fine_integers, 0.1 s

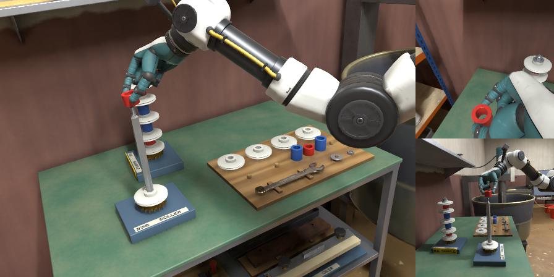R 712 -145 317, 33 56 -76, 86 -51 0, 15, tips 15 26 124, 15 68 125, 7 45 63, -10 42 56, -22 42 51. Base. Camera 244 372 544, 44 -77 -46, -89 -45 -10
71151,-14514,31726,-23103,-13214,-8530,1496,1469,2619,12395,1487,6763,12532,650,4469,6252,-994,4224,5618,-2170,4168,5072,0,0,0

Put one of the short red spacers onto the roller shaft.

71407,-14607,30985,-22827,-13121,-9065,24,1621,4242,11980,1726,5149,12100,648,4470,6244,-1045,4176,5674,-2131,4170,5060,-8,7,0
